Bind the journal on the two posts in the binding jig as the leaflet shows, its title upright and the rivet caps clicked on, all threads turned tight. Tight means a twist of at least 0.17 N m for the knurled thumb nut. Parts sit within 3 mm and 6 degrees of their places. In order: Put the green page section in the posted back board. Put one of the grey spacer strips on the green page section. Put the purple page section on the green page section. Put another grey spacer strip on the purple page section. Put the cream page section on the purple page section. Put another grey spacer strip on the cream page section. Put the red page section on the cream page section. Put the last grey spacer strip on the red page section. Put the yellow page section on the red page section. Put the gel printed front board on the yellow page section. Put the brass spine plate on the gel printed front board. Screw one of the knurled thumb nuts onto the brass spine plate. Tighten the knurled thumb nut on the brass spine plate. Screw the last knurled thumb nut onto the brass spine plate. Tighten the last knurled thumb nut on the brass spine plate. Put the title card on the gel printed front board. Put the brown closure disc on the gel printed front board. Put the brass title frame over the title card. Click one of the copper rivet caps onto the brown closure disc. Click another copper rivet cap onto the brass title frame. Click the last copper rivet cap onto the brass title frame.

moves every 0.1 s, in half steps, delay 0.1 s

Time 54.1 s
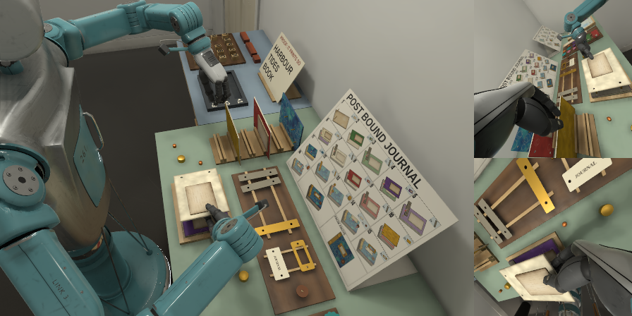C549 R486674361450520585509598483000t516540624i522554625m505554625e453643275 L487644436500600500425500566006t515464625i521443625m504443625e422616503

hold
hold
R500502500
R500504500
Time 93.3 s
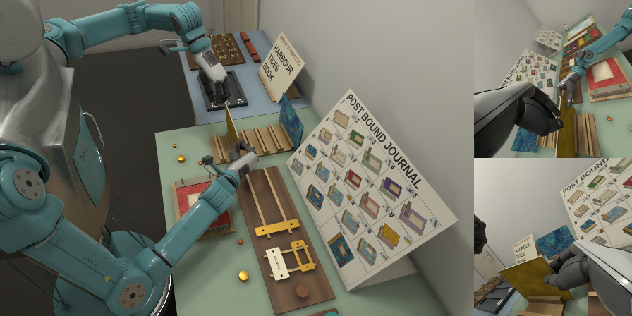C549 R504675419478526594597495524000t515541624i521553626m507554625e443673314 L487644436500600500425500566006t515464625i521443625m504443625e422616503

R503472495
R505446480
R517444437499498502500
R527456393499498506500
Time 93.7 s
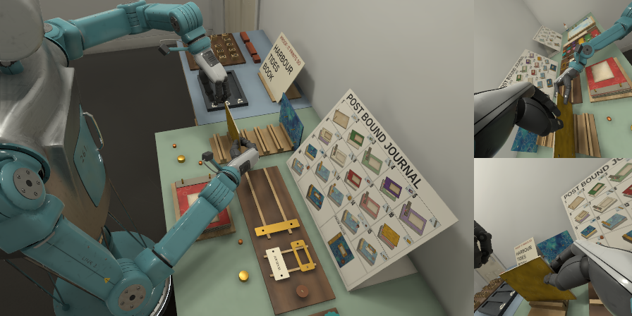C549 R505667413478526594597496524000t515542624i521552626m507554625e444672310 L487644436500600500425500566006t515464625i521443625m504443625e422616503

R535464368498500514500
R533466367494500522500
R524472376490500535500t506537479m498487493
R509482389486502549500
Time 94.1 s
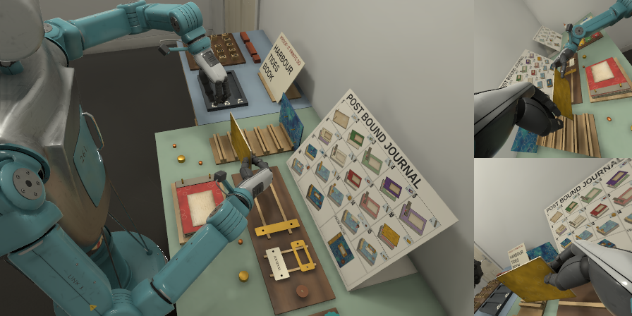C549 R512659383473527592596517523000t515542624i521552626m504554625e447662290 L487644436500600500425500566006t515464625i521443625m504443625e422616503

R483498419483504558500
R464512450478504565500
R455520469476504568500
R454522471476504568500
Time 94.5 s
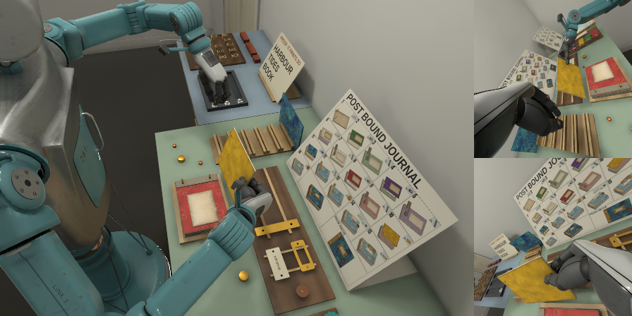C549 R506661373465526590581556515000t514542624i521553626m502554624e448652279 L487644436500600500425500566006t515464625i521443625m504443625e422616503

R452524470477504567500
R452524470477504567500
R452524470476504568500
R454524471476504568500
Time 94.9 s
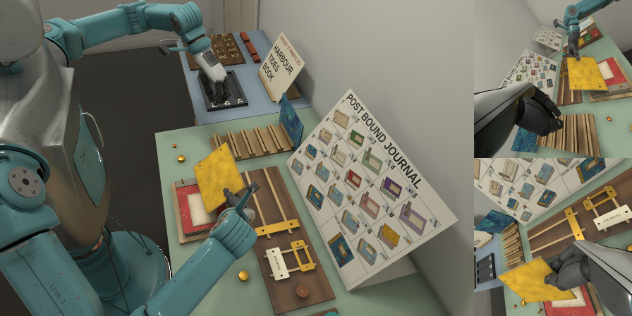C549 R495666366456522587545589500000t514542624i521553626m502554624e451647277 L487644436500600500425500566006t515464625i521443625m504443625e422616503

R453524473477504567500
R455522474479504563500
R470514483485502540500
R489506495
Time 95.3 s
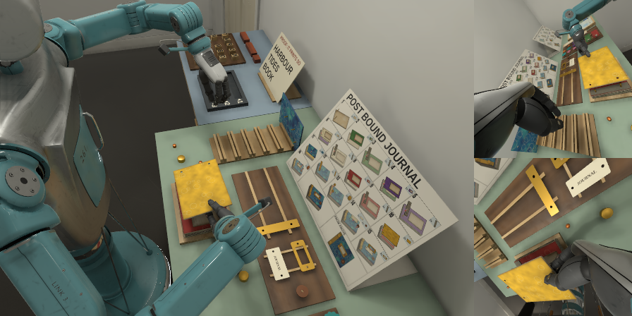C549 R486670361451516586505599485000t514542624i521553626m502554624e452646277 L487644436500600500425500566006t515464625i521443625m504443625e422616503

R500502500499500502500
hold
R499502502
R498510504493502501500
R496518503488506503500
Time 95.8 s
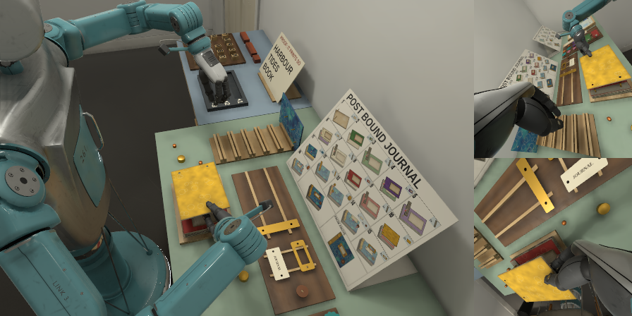C549 R486670361451516586504599484000t514542624i521553626m502554624e453646277 L487644436500600500425500566006t515464625i521443625m504443625e422616503

R497520501490508502500
R498516499495504502500
R500510500497502501500
hold
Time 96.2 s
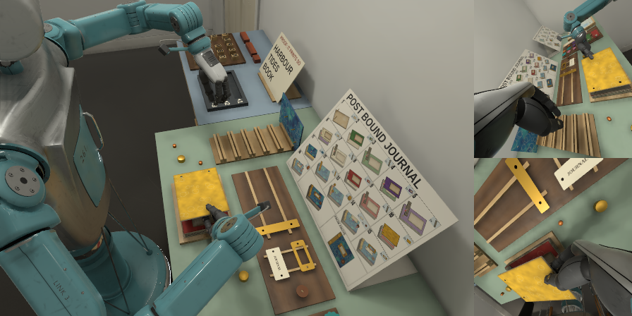C549 R486674361454521586502597477000t514542624i521553626m502554624e452646277 L487644436500600500425500566006t515464625i521443625m504443625e422616503

hold
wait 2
R500502500
R500508500
R500512500
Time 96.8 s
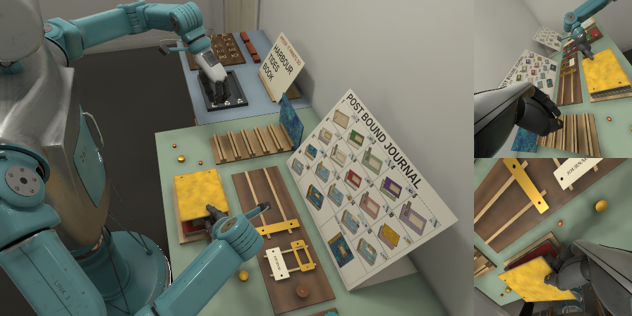C549 R486675361455521587502597477000t514542624i521553626m502554624e452647277 L487644436500600500425500566006t515464625i521443625m504443625e422616503

hold
hold
hold
R500502500500498500500i497472484m503487493
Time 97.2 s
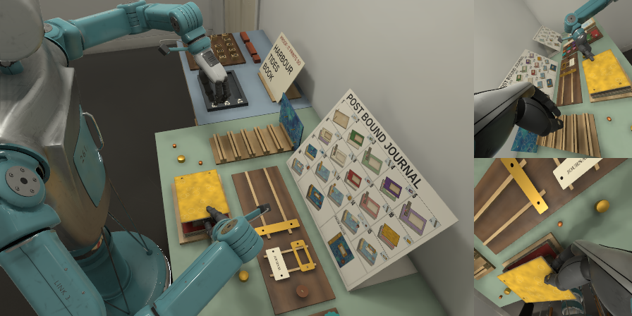C549 R486676361455521587502597477000t514542624i521553626m502554625e452647278 L487644436500600500425500566006t515464625i521443625m504443625e422616503

R501504498
hold
hold
hold
R500508500494500499500t503520492i498485494m500493497
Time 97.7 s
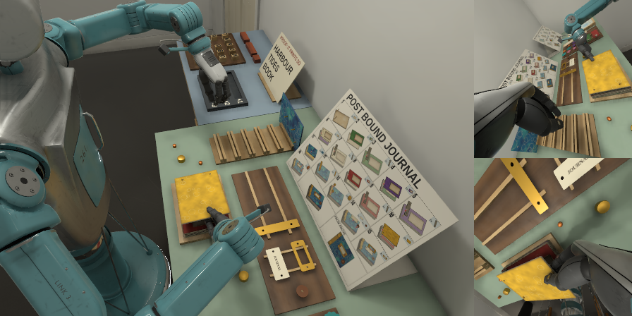C549 R486677361454521586502597477000t515542624i521552626m505554625e452647278 L487644436500600500425500566006t515464625i521443625m504443625e422616503

R502516501485500499500t499500500i500499500m500499500
R502512501484498497500t500499500i500501500m500501500
R503504499485498495500t500499500i501501500m500502500
R501500498486498493500t501499499i501502499m500502499
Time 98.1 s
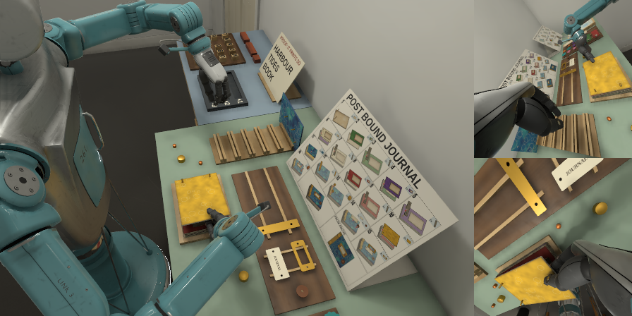C549 R486679361453529583504595469001t514539625i521554626m505556625e454647279 L487644436500600500425500566006t515464625i521443625m504443625e422616503

R501500498486498493500t501498499i500502499m500503499
R503502495486498493500t501492499i500509499m500507500
R506502492486498493500
R509502482489500495500t500495501i500505500
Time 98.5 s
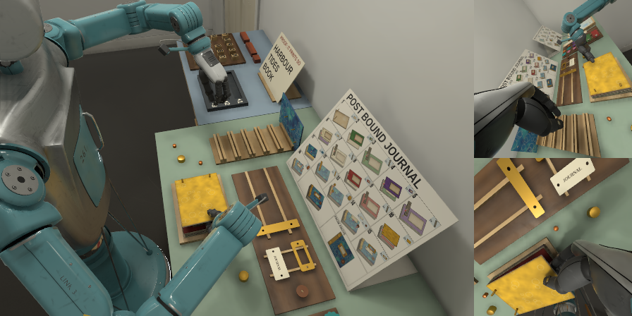C549 R487680360454540579509591459010t515535624i521559625m505561625e456645280 L487644436500600500425500566006t515464625i521443625m504443625e422616503

R512500475m499501500
R517500470i500499500
R516500472
R509500482i500499500m500498500
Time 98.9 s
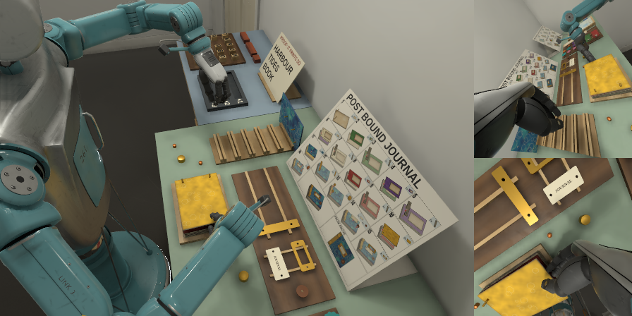C549 R490680355455544578511589456016t515532625i521562625m504564625e456643278 L487644436500600500425500566006t515464625i521443625m504443625e422616503

Ri500499500
hold
Rm500499500
R502492501t500498499i500502500m500502500 L509502504500496500500t500503500i500497500m500497500
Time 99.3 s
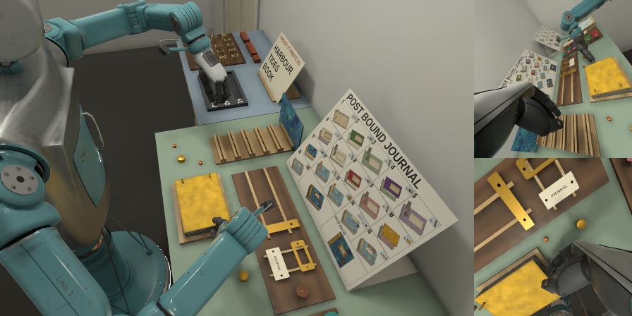C549 R490680353455544578510589456015t515532625i521561625m504562625e455643278 L487644436500600500425500566006t515464625i521443625m504443625e422616503

R508450497502498496500i500503500 L554510517496472498500t500508500i500491500m500492500
R514408498505496489500t500497500 L604520532495448497500t500510500i500490500m500490500
R521418521517492470500t500498500m500501500 L630526543493436497500e541504464
R526454552526486450500 L634526544494432495500t500504500e548502456
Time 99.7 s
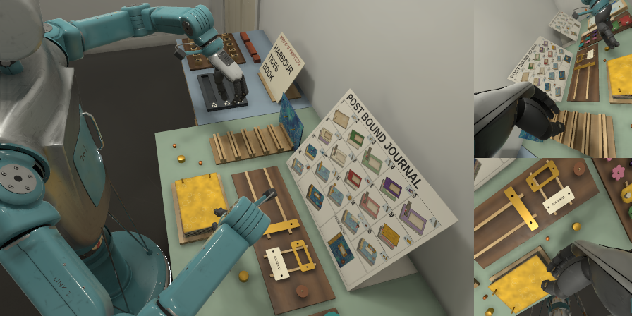C549 R493666355458544579521590461020t515529624i521564625m504564625e457639277 L504647441501600497408503540024t515472625i521434625m504434625e428617498

R526480570531482440500 L634524544495432493500m500499500e555504446
R527488573533482436500e486524502 L632526543494432495500e559504433
R526492570534484439500e483528503 L630526543494434495500e561500418
R525494568532486442500 L623522539495438493500e562494408
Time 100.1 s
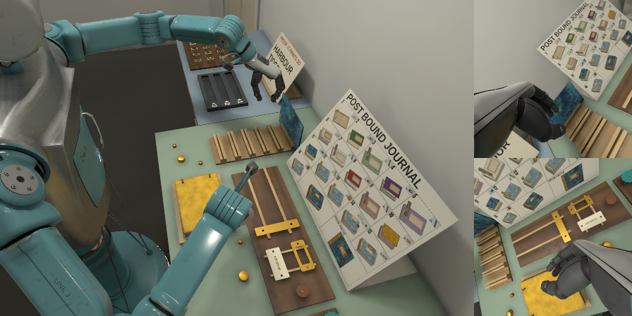C549 R499663370466543584562577486020t515529624i521564625m504564625e455643278 L532653451506600493400505493026t515474625i521433625m504432625e440617484

R526496570531486440500 L583516526496456494500
R527496573532484438500 L535506510500480496500
R526494575533484436500
R528494576533484436500
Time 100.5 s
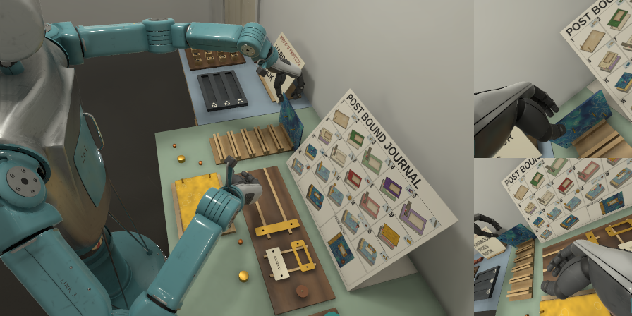C549 R505661387473535590592538512020t515529624i521564625m504564625e452653283 L543654454509599494404507473026t515474625i521433625m504432625e446616475

R529496574535484437500
R527498573534484439500
R520500550523490458500
R510502520510498480500
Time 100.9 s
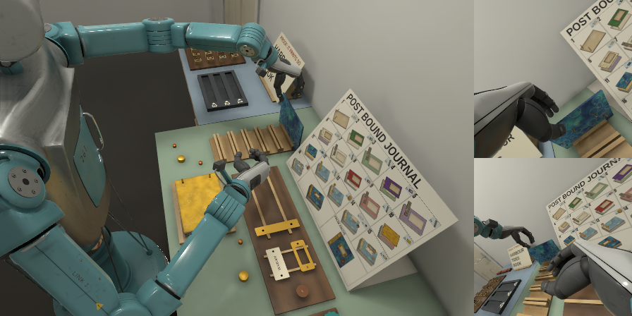C549 R510660399475526593597501526020t515529624i521564625m504564625e452660293 L543655454510599494404508473026t515474625i521433625m504432625e446616475

L500500500
hold
L500502500
L511516501499502506500
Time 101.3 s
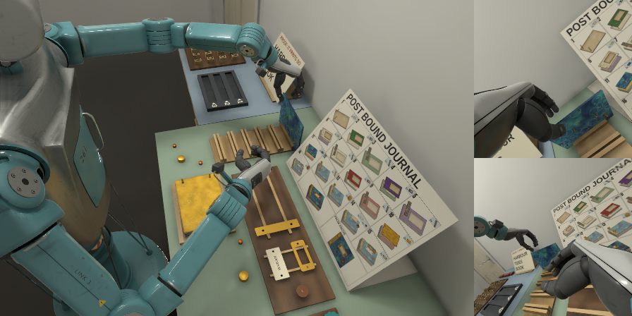C549 R510660399476526594597499525020t515529624i521564625m504564625e452660293 L543655454509599494404507474026t515474625i521433625m504432625e446616475

L520532501496502513500
L519538498496502513500
L510536498
L503534499
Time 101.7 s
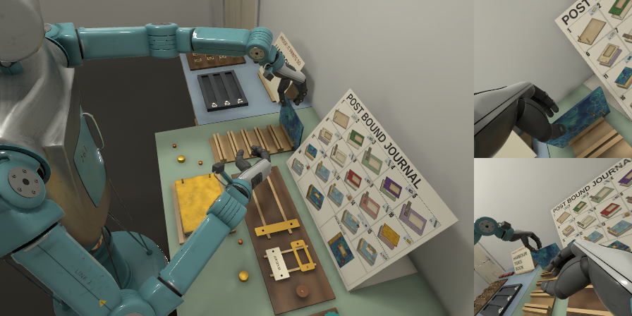C549 R510660399476526594597500525020t515529624i521564625m504564625e452660293 L546662454502600491403500475026t515474625i521433625m504432625e450617466

L501534498
L501522498
L501508498
hold
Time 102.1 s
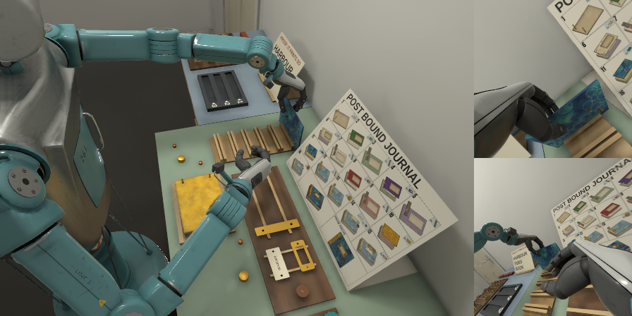C549 R510660399476526594597500525020t515529624i521564625m504564625e452660293 L546666454502600491403500475026t515474625i521433625m504432625e449619466

Lt500497500m500501500
Lt500494500i500504500m500505500
hold
Lt500495500m500505500
Lt500495500i500504500m500505500
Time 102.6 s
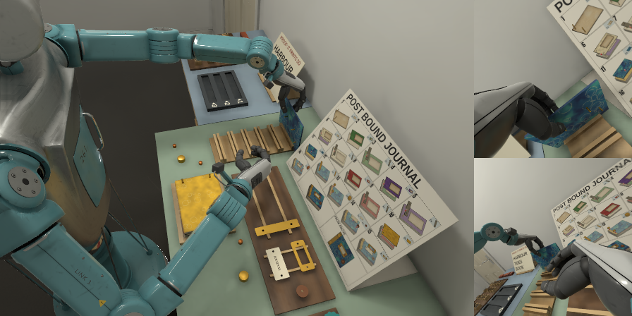C549 R510660399476526594597500525020t515529624i521564625m504564625e452660293 L546667453502600491403500475018t515469625i521436625m504437625e449619466

Lt500495500i500504500m500505500
Lt500495500m500505500
Lt500495500i500504500m500505500
Lt500495500i500504500m500505500
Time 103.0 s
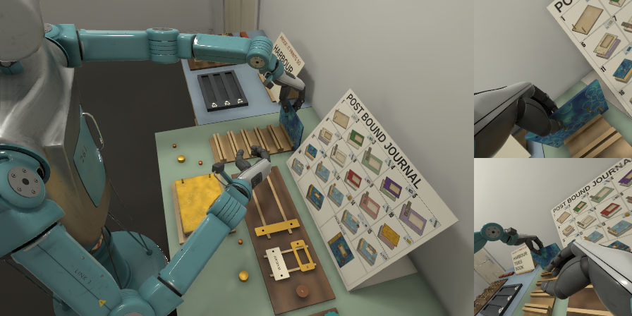C549 R510660399476526594597500525020t515529624i521564625m504564625e452660293 L546666453502600491403500475007t515463625i521440625m504442625e449619466

Lt500495500i500504500m500505500
Lt500500499i500504501m500501500
Lt500500499i500504500m500500499
Li500506500
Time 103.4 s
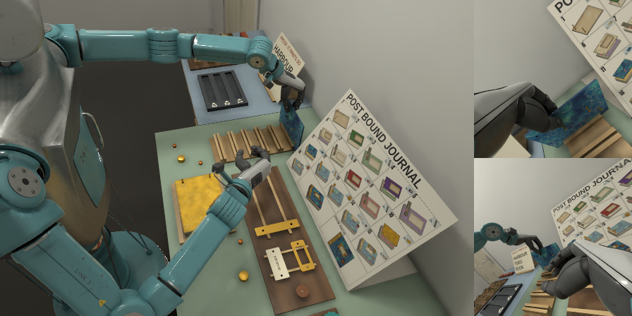C549 R510660399476526594597500525020t515529624i521564625m504564625e452660293 L546666453502600491403500475002t515462625i521444626m504445626e449619466

Lt501486496i499507497m500505498
Lt503471488i499515492m501510496
Lt505460478i498523486m501514493
Lt505461478i498524486
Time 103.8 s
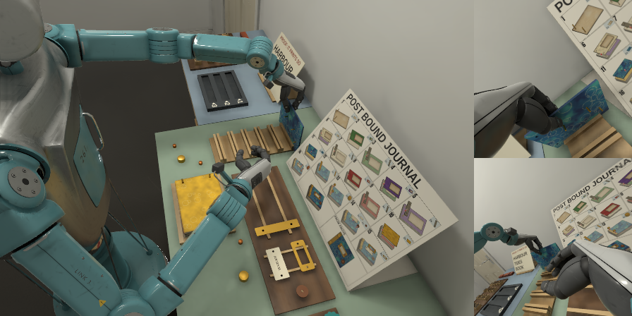C549 R510660399476526594597500525020t515529624i521564625m504564625e452660293 L546667454502600491403500475000t515459624i522446625m505446625e449619466

Lt505463479i497524487m500515492
hold
hold
L500476500
L495454497
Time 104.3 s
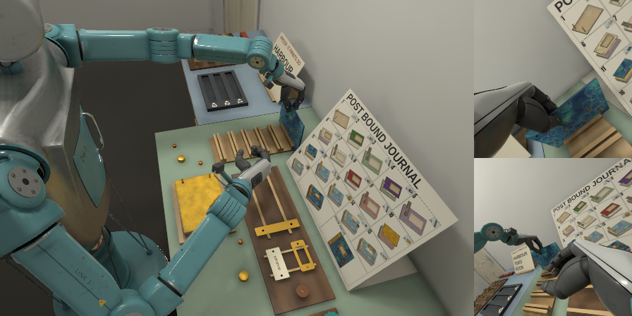C549 R510660399476526594597500525020t515529624i521564625m504564625e452660293 L546666454502600492403500475000t516459624i521446625m507446625e449618466

L469448492
L441458485
L416474475e459504580
L400488463e456508574
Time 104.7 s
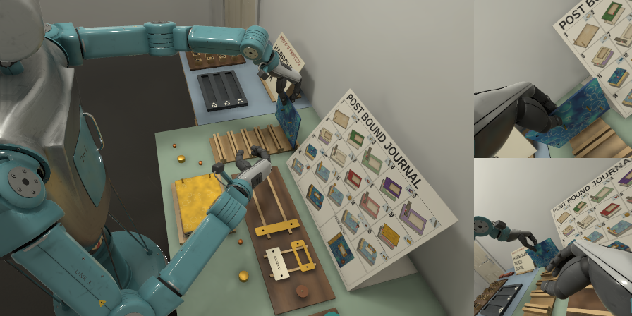C549 R510660399476526594597500525020t515529624i521564625m504564625e452660293 L538657451503600492403501474000t516459624i521446625m507446625e444618478

R500500500 L388498455e456512563
L387502454e460514552
L387504454499502502500e465512541
L387504454e471512533
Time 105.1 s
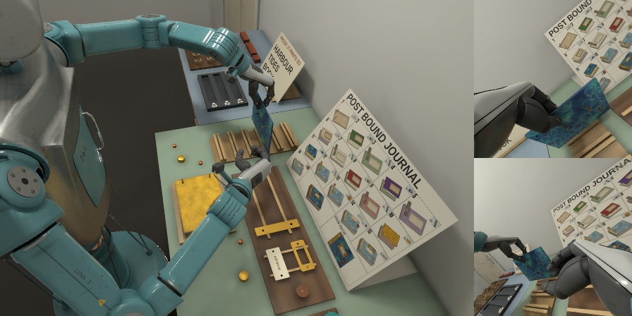C549 R510660399476526594597500525020t515529624i521564625m504564625e452660293 L515656442504600492403501475000t516459624i521446625m507446625e435620490

L414502466e482508520
L459502483
hold
Lt506463479m498516491
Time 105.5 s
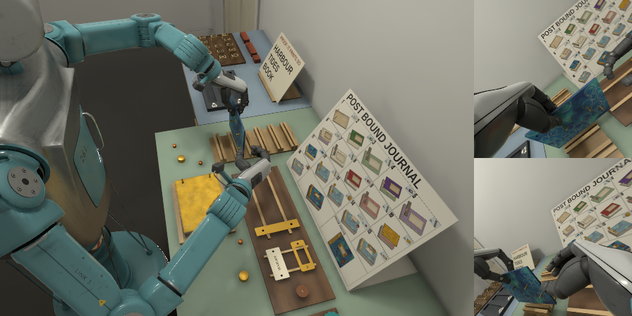C549 R510660399476526594597500525020t515529624i521564625m504564625e452660293 L501656436503600492403501475000t516459624i521446625m507446625e432621493

hold
R497502516498500504500 L500498500
R492508540495500506500
R488510552495502506500
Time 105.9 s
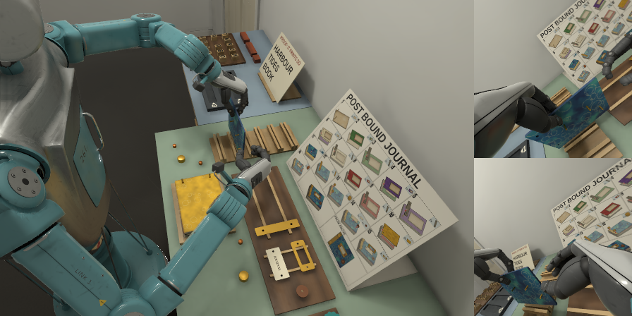C549 R510660401476526593597501525020t515529624i521564625m504564625e453661296 L501656436502600492403500475000t516459624i521446625m508446625e433621493

R489510546496502503500
R490510540 Li498523488
R489512537
R491510527 Lm497517490
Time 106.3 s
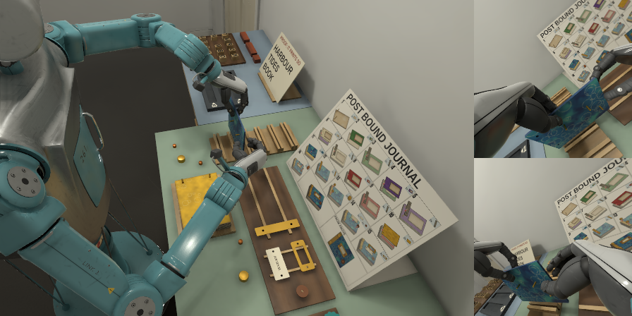C549 R508663411476528593597504524020t515529624i521564625m504564625e453665304 L501656436502600492403500475000t516459624i521446625m508446625e433621493

R497504512
hold
R500500500 Li499524487m499515491
Rt500505500i500495500m500495500
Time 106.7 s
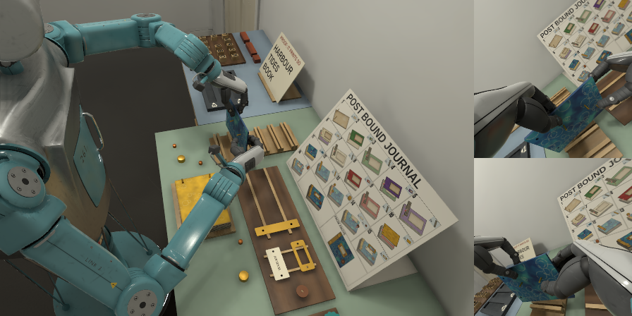C549 R507664414476528593597504524020t515529624i521564625m504564625e452666306 L501656436502600491403500475000t516459624i520446625m505447625e433621493

hold
Ri500495500m500495500
Rt500504500i500495500m500495500
Rt500504500i500495500m500495500
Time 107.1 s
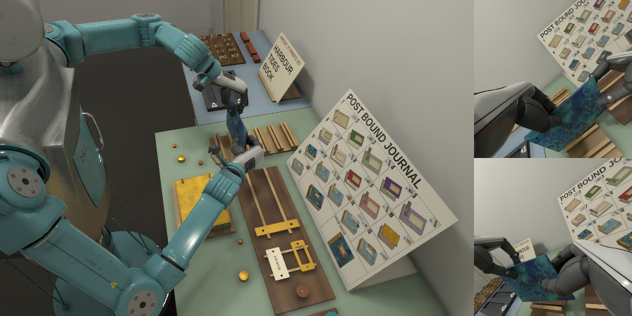C549 R507664414476528593597504524011t515534624i521560626m504560625e452666306 L501656436502600491403500475000t516459624i521446625m506447625e433621493

Ri500494500m500500499
Rt500504500i500499500m500501500
Rt500504500m500502500 Li498523488
Rt500504500
